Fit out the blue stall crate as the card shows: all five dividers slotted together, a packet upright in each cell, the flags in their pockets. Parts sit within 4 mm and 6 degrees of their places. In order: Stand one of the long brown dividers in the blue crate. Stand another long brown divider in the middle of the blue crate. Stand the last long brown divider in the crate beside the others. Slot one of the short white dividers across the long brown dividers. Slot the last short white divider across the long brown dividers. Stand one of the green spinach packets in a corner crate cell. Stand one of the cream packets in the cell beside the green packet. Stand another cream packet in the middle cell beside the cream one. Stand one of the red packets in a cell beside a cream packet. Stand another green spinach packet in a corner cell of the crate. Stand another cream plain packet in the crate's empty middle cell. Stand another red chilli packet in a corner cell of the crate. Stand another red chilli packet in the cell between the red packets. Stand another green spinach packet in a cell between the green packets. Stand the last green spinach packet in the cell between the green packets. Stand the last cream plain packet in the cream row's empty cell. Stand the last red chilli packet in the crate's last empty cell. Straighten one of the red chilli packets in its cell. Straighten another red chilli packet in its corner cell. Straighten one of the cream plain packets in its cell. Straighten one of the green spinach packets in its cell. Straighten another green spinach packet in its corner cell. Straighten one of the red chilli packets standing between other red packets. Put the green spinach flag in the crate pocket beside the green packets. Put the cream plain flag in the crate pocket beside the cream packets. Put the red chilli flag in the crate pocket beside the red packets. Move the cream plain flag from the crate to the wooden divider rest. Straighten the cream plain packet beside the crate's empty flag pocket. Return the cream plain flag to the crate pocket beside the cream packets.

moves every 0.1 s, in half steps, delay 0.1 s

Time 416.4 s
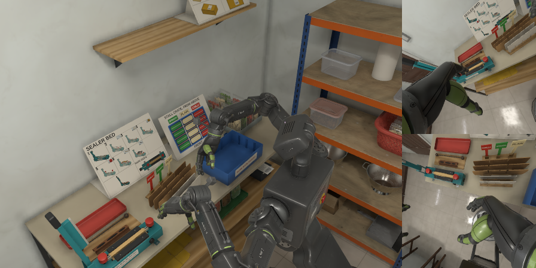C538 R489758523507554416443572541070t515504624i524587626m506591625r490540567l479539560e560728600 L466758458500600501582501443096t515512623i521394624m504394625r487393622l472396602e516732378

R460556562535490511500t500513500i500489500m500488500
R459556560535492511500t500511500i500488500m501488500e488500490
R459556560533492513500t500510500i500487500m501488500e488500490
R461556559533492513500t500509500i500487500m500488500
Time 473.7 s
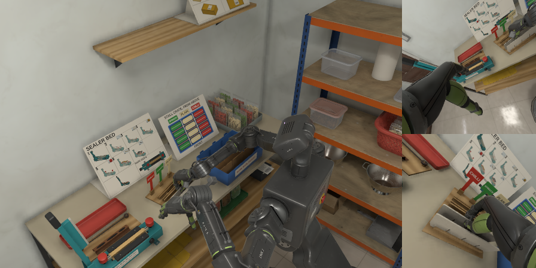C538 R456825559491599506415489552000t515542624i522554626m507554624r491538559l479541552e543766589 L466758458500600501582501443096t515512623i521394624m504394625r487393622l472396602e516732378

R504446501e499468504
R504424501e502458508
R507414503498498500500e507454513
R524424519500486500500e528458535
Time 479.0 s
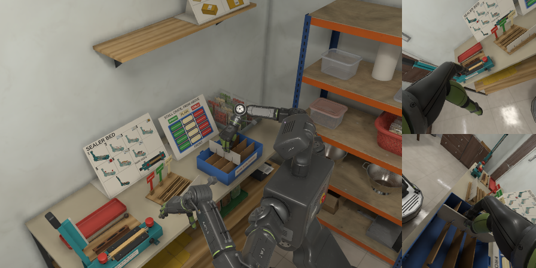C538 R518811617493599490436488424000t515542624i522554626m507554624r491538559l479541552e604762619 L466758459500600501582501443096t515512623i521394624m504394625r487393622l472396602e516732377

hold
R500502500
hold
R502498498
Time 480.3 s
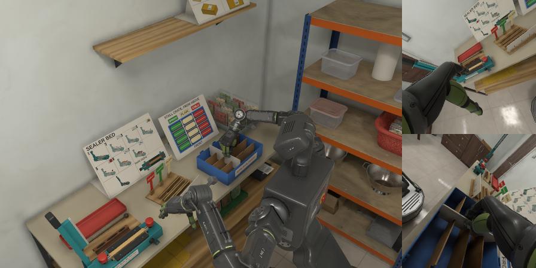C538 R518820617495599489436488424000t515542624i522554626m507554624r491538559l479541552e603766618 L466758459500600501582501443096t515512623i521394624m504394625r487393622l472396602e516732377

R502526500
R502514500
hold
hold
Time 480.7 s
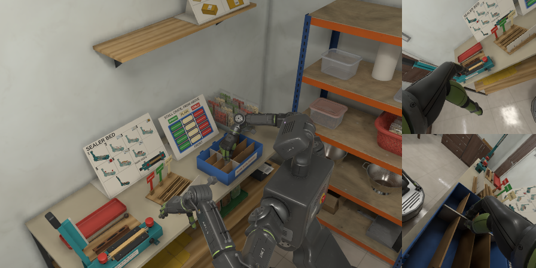C538 R518826617494599489436488424000t515542624i522554626m507554624r491538559l479541552e602767618 L466758459500600501582501443096t515512623i521394624m504394625r487393622l472396602e516732377

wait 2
Rt502520492i499489496m499491496
Rt500499500i500499500m500499500
Rt500498500i499502500m500502500
Rt500497500i500504500m500504500
R502498502t500493500i500508500m500507500r500500502l500500502
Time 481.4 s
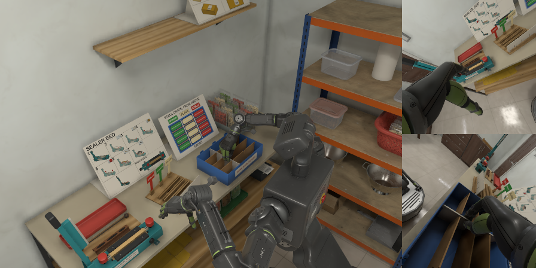C538 R518825617494599489436488424001t515539624i522555626m508555625r491538559l479541552e602767618 L466758459500600501582501443096t515512623i521394624m504394625r487393622l472396602e516732377

Rt500493500i501506500m499507500r500501503l500500503
Rt500495500i501503499m499503500r500500503l500499503
Rm499500500r499502505l500500503
Ri501499500l500500502
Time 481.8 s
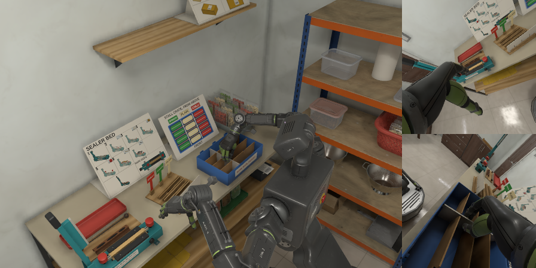C538 R518825618494599489436488424014t514533624i523561625m507562625r491538562l479540555e602767618 L466758459500600501582501443096t515512623i521394624m504394625r487393622l472396602e516732377

Rl500500502
R500482498
R499454496500502500500
R488444484500510500500l500499501
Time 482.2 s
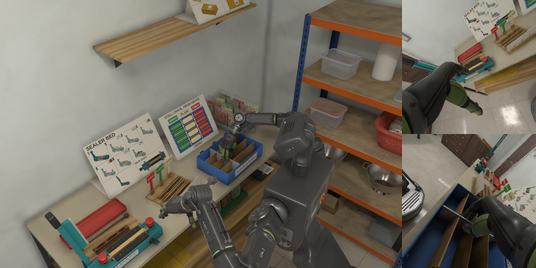C538 R518823617494599489436488424013t515533624i524561626m507561625r490540566l478540558e602767618 L466758459500600501582501443096t515512623i521394624m504394625r487393622l472396602e516732377

R469460461500524502500
R458478447500532502500
R454490444500536500500l501500501
R454496444500536500500e494486501
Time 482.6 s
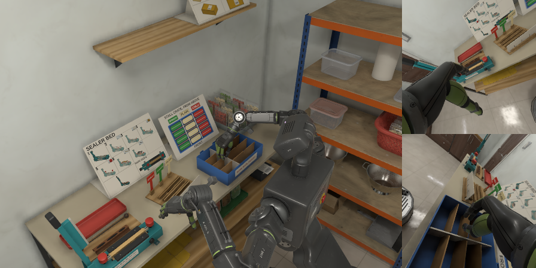C538 R511815609492599491423488437013t515533624i524561626m507561625r490540566l478539559e604764618 L466758459500600501582501443096t515512623i521394624m504394625r487393622l472396602e516732377

R454498444500536502500e484484501
R454496444500536502500e478482501
R456498444500536500500
R456498444500536500500
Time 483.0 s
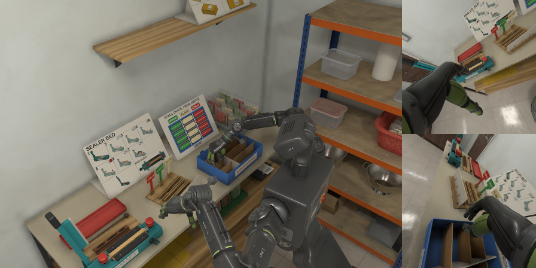C538 R500815597491599494409489460013t515533624i524561626m507561625r490540566l479540559e601761619 L466758459500600501582501443096t515512623i521394624m504394625r487393622l472396602e516732377

R454498444500536502500
R454496444500538502500
R454496444500538502500
R454496444500538502500
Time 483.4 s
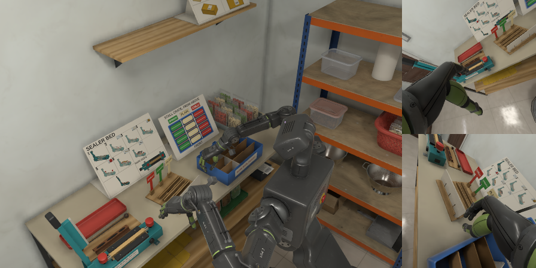C538 R490815585489599497402489487013t515533624i524561626m507561625r490540566l479540559e590758618 L466758459500600501582501443096t515512623i521394624m504394625r487393622l472396602e516732377

R454496446500536502500
R454496446500536502500e422512471
R454496446500538502500e417506464
R454496444500538502500
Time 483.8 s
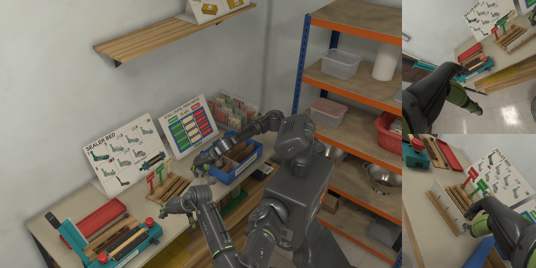C538 R479815573489599500402489514013t515533624i524561626m507561625r490540566l479540559e575761613 L466758458500600501582501443096t515512623i521394624m504394625r487393622l472396602e516732377

R454496444500536500500
R458498447502534500500
R461498451502532502500
R467498458500528502500
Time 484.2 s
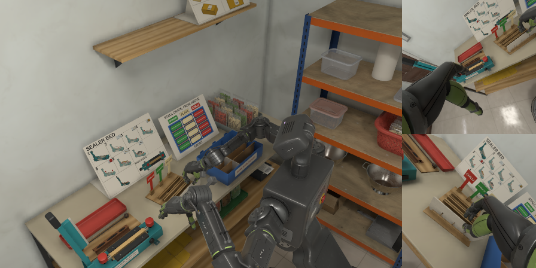C538 R468815561489599504409489539013t515533624i524561626m507561625r490540566l479540559e556763603 L466758458500600501582501443096t515512623i521394624m504394625r487393622l472396602e516732377

R475500466500522500500
R485502479500514500500
Re487496486
hold
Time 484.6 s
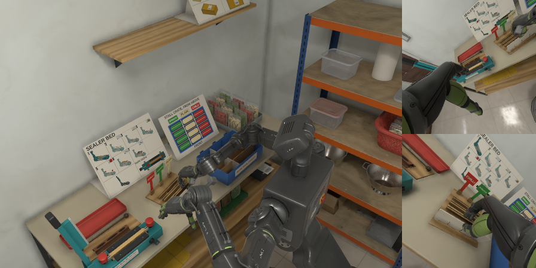C538 R463816555490599505415489552013t515533624i524561626m507561625r490540566l479540559e546765593 L466758458500600501582501443096t515512623i521394624m504394625r487393622l472396602e516732378

hold
R502498500500500500500
hold
R502498500
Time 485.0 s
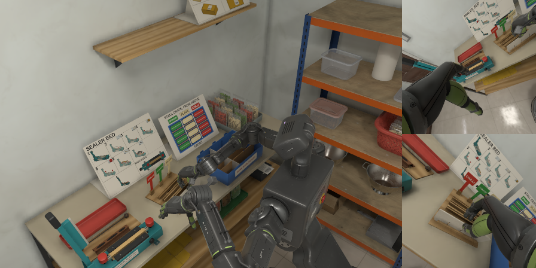C538 R463816555490599505416489552013t515533624i524561626m507561625r490540566l479540559e546764593 L466758459500600501582501443096t515512623i521394624m504394625r487393622l472396602e516732378

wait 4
R504498501
hold
hold
hold
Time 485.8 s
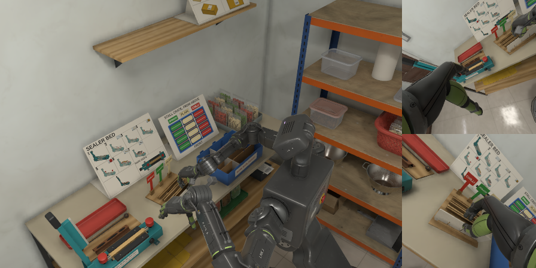C538 R463816555490599505415489552013t515533624i524561626m507561625r490540566l479540559e546764593 L466758458500600501582501443096t515512623i521394624m504394625r487393622l472396602e516732378

R501516504502500502500
R501536504
R502542502502502502500
R502536502
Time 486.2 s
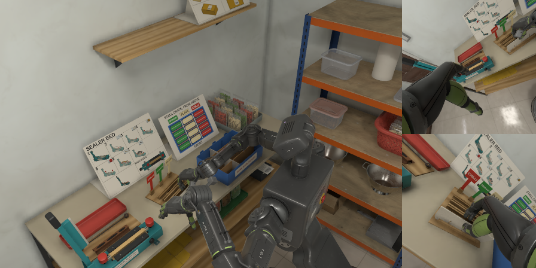C538 R463821556489599507416488552013t515533624i524561626m507561625r490540566l479540559e546766592 L466758458500600501582501443096t515512623i521394624m504394625r487393622l472396602e516732378

R502520500500500502500
R502504500
hold
hold
Rt500505500i500494500m500496500
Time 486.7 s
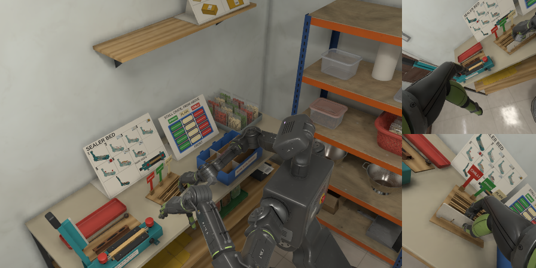C538 R463825555489599507416486553013t515533624i524561626m507561625r490540566l479540559e546769592 L466758458500600501582501443096t515512623i521394624m504394625r487393622l472396602e516732378

hold
Rt500505500i500494499m500495500
Rt500504500i500494499m500495500
Rt500504500i500495500m500495500
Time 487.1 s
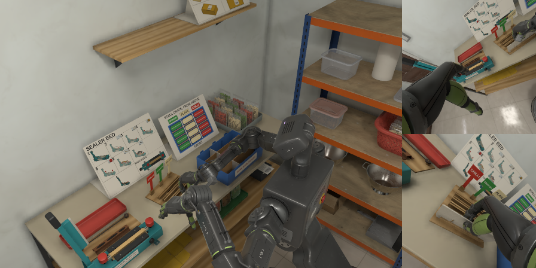C538 R463825555489599507416486553003t515537624i524554625m507556625r490540566l479540559e546769592 L466758458500600501582501443096t515512623i521394624m504394625r487393622l472396602e516732378

Rt500499500i500501500m500495500
Rt501508497i498497498m499497498
Rt503524490i497490495m499492495r500500498l500500498
Rt505537481i496483492m498486491r500500497
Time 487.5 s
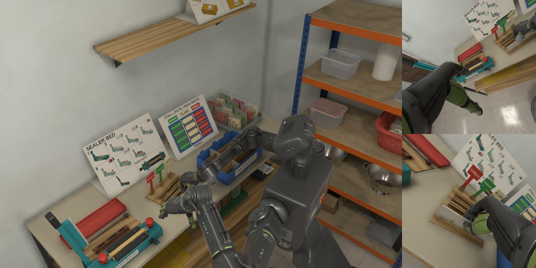C538 R463825555489599507416486553000t515538624i523553625m506553625r490540566l479540559e546769592 L466758458500600501582501443096t515512623i521394624m504394625r487393622l472396602e516732378

Rt506537479i496482491m499484490l501500497
Ri496480490m497483489r500500497
Rr500500497l501501498
Rl500500498
